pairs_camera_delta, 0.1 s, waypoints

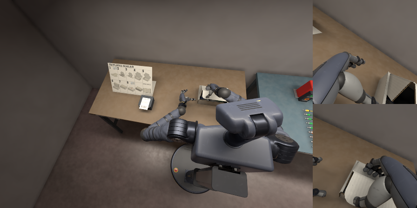R 412 -93 1131, -20 38 90, 21 -88 42, 65, tips 15 7 124, 21 87 125, 4 87 125, -13 88 121, -27 90 109. L 291 -79 1203, 80 -23 56, 53 72 -45, 96, tips 15 12 123, 21 -102 126, 4 -107 126, -13 -107 122, -28 -103 103. Base. Camera 2022, -10 -45 -89

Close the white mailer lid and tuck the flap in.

R: position x=+1 y=+0 z=+0 rotation rx=+0.1 ry=-0.2 rz=+0.2 grip=-1 thumb thumb_x=+0 thumb_y=+0 thumb_z=+0 index index_x=+0 index_y=+0 index_z=+0 middle middle_x=+0 middle_y=-1 middle_z=+0 ring ring_x=+0 ring_y=+0 ring_z=+0 little little_x=+0 little_y=-1 little_z=+0 | L: position x=-7 y=-34 z=+19 rotation rx=-6.5 ry=+10.9 rz=+16.2 thumb thumb_x=+0 thumb_y=+1 thumb_z=+0 index index_x=+0 index_y=-4 index_z=-2 middle middle_x=+0 middle_y=+0 middle_z=+0 ring ring_x=+0 ring_y=+0 ring_z=+0 little little_x=+0 little_y=-1 little_z=+0 | base forward=+0 left=+0 turn_left=+0.0
